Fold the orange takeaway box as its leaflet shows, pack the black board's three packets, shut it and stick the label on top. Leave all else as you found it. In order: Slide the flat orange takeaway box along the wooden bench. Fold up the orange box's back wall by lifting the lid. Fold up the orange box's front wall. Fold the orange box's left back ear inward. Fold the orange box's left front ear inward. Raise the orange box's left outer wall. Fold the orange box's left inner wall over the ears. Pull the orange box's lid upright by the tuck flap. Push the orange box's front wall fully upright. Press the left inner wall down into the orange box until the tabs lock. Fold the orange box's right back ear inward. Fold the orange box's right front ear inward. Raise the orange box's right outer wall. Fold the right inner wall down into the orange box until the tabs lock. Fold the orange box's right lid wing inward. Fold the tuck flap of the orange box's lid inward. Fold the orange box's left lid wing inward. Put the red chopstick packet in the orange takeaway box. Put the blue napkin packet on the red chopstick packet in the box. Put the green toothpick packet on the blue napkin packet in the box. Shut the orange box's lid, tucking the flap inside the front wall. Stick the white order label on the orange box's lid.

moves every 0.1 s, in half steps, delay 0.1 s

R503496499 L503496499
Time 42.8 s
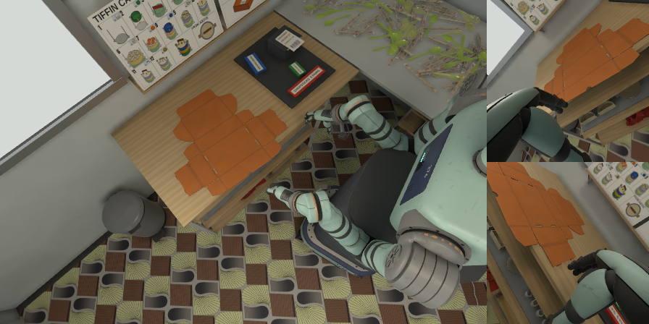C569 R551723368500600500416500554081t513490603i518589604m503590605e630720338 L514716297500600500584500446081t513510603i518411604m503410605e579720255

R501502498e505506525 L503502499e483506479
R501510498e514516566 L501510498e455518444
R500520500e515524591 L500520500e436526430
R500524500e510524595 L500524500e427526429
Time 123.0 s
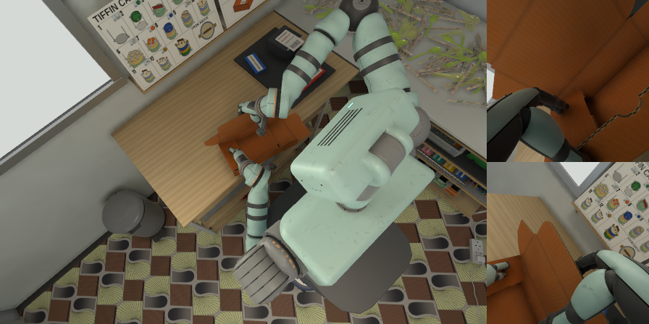C569 R489692361500600500423500564072t513497605i518582606m503581605e559619391 L474737341480596519555527421081t511508604i518415605m503412604e491729245

R508446517t499510500m500489500
R540458483500498500500t499510500i500501500m500495500 L501502498
R557498463500488500500t500509500m500495500
R556538462500472500500t500500499i500498500m500499499
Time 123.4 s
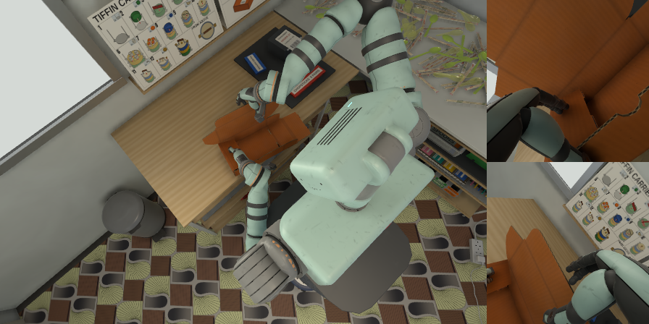C569 R490682365500600500423500564054t513509605i518584606m503568606e567614391 L474737341480596519555527421081t512508604i518415605m503412604e491729245

R536558481500452500500t501505499i500491501m500496499 Lm500504501
R517568497500440500500t500501500i500498500m500497500
R508574503500438500500t500503500i500495499e536566526
R504578505500438500500i500492499
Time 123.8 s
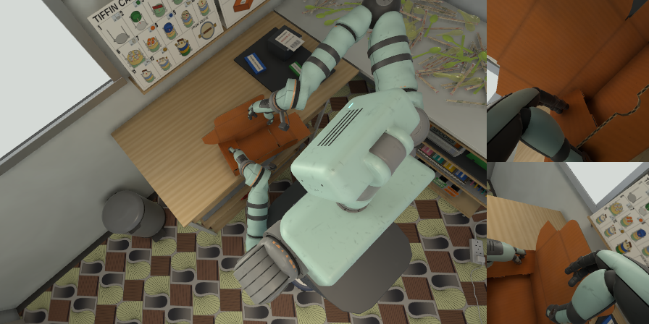C569 R498694360500600500406500535045t513514604i518579606m503564605e575625396 L474737341480596519555527421081t512507604i518415605m503411604e491729245

R497586508500444500500i500491499
R491594511500452500500i500489500
R488598514500458500500t500505499i500498500m500498499
R487598513500466500500t500499500i500499500m501500500
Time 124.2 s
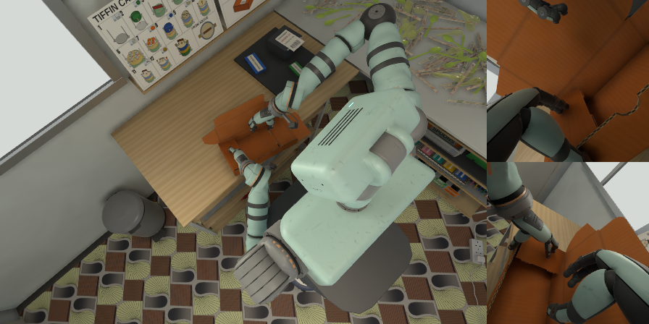C569 R498714362500600500400500493039t513515604i518570605m503563605e578639399 L475737341480596519555527421081t512507604i518415605m503411604e491729245

R486596510500476500500t500499500i500496500m500501500
R487596508502486501500t500505500i500494500m500499500
R487596508502494501500t500499500i500499500m500501500
R491582506i500499500
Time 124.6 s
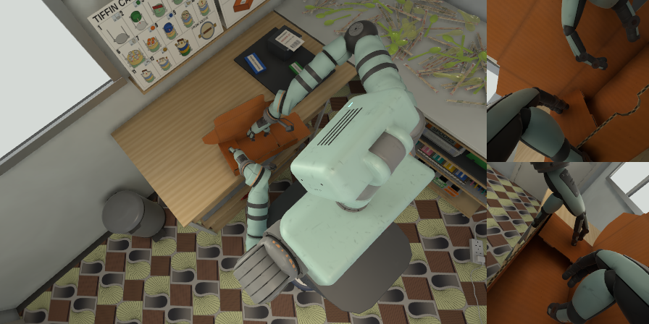C569 R495734365500600500403500474036t513516604i518566605m504563605e572652399 L474737341480596519555527421081t512507604i518415605m503411604e491729245

R496550502m500501500
R498524499
R499514497i500499500
R501518498 L498500496493506496500e488498504
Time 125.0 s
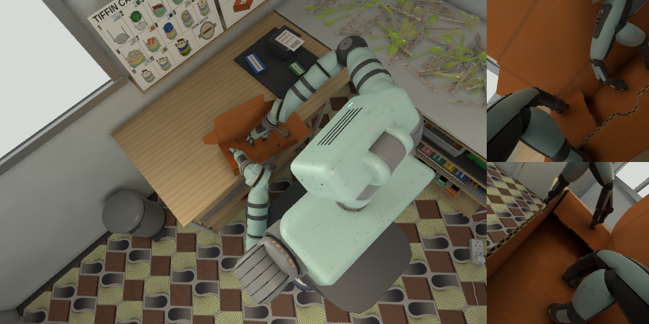C569 R493749366500600500404500472036t513515604i518564605m504563605e569662398 L475737341480596519555527421081t512507604i518415605m503411604e491729245

L497496491483522489500t501501500i500498500m500502501e454496508
R503518499t501501501 L494492487475536486500t501502499i500498499m500502501e421488511
Rt501500501 L489490488477546492500e415482506
Rt501504500i500498500m500499500 L487492491483544496500m500504501e430482502
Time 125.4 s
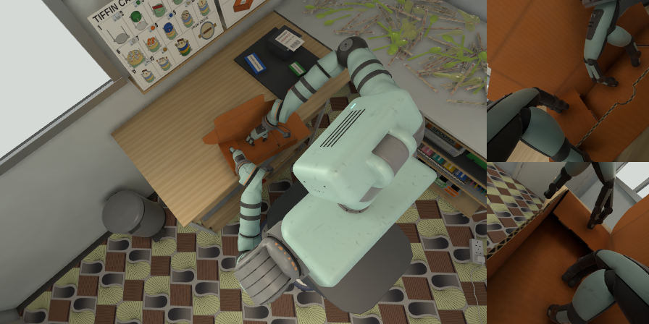C569 R493749366499600500404499472036t512514604i517563605m503563605e569662398 L475737339488599512543516411081t513508604i518414605m503409604e481727247

Rt501508500i500495500m500498500 L492496495491524496500
Rt501509499m500498500 Lm501504501
Lm501505502
R500498500 L500498500500500500500m501506502
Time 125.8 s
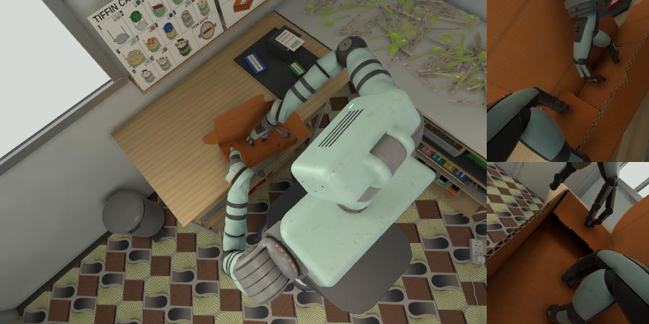C569 R493749366500600500404500472035t512514604i517562605m503562605e569662398 L473736338491599506525508403081t513509603i518416606m503409604e472725247

hold
Lm500505501
hold
hold
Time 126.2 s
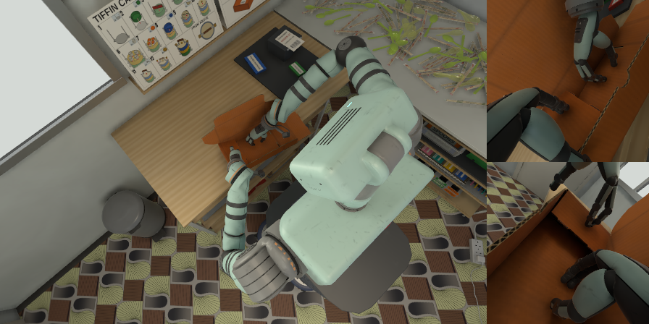C569 R493749366500600500404500472025t513522603i518559605m503561605e569662398 L473735338491599507524509403081t513509603i518416606m504412606e472725247

R506508499t500492501i500504500m500503500 L494500494494520498500
R506518499i500505500 L487502491489540498500m499504500
R506518499i501506501 L480504494494548498500
Rt500491502m500502501 L477506499501552498500
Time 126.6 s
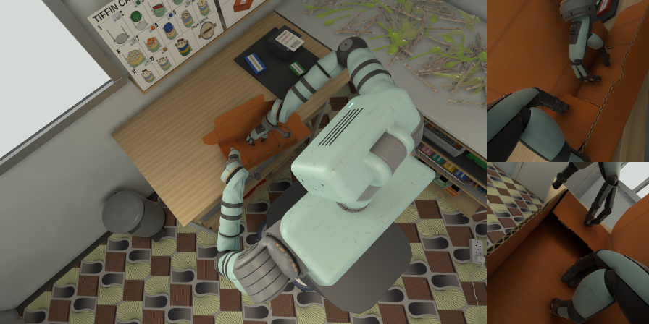C569 R493749366499600500404499473027t513522603i517560604m503562604e569662398 L472735337492600505510505401081t513509603i518416606m503412606e466722246

R504518501t500490502i501506501m500502501 L475508502509550497500
Rt500488502i501507501 L475510505517546492500
Rt500487502 L476510508521546490500m500501501
Rt500485502i501508501m500503501 L476510511520542491500m500500501e473480490
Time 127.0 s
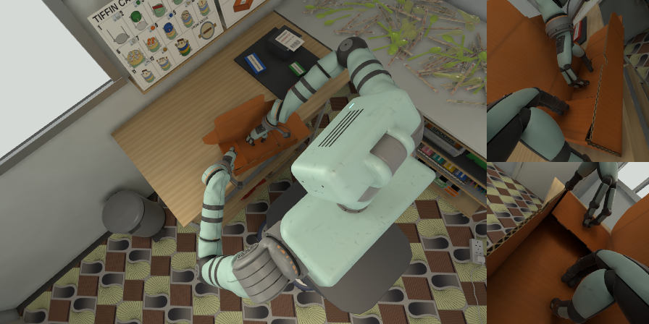C569 R493749366499600500404499473027t513522603i517560604m504562604e569662398 L467737338498599514472513405081t513509603i518416606m504415605e453715241

Rt500484502i501509502m500503502 L483506508512524493500
Rt499483502 L493502503504508498500m499500500
Rt499482502i501510502m500504502
Rt499482501i501511501
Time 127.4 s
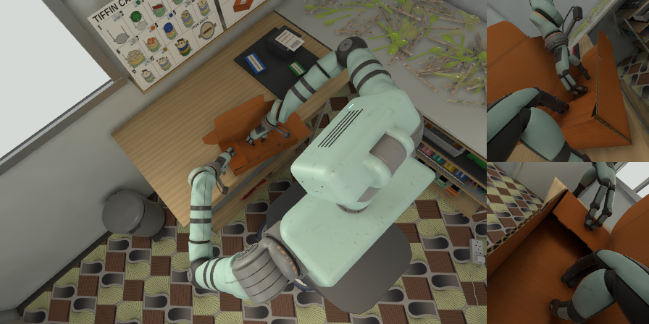C569 R493749366499600500404499472029t513520604i518560605m504562605e569662398 L464738340507597524454524414081t513509603i518415606m504413606e449712239

Rm500504501 Li500497499m499501500
Rt500484500 L499500502499502497500t500494501
Ri501509500m500504501 L496504509504514491500t500488501m499500500
Rt500489500 L494506517508528484500t500493501i500499500m500501500
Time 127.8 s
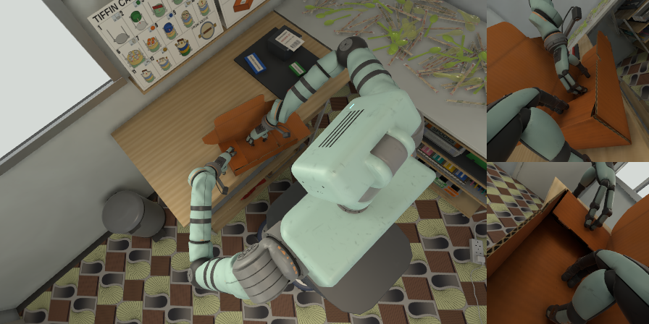C569 R493749366500600500404500473038t512512605i518563605m503563605e569662398 L464738340508597524454524415081t513508604i517415605m504412605e449712239

Rt500492501i501509501 L490506522512534482500t500493502i500503501m500503501
Rt500495501 L489506524515536484500
Rt500498500i500507501m500505501 L490504527517536485500t500494500i500506501m500505500
Rt500501500 L492502526515534484500m500504500
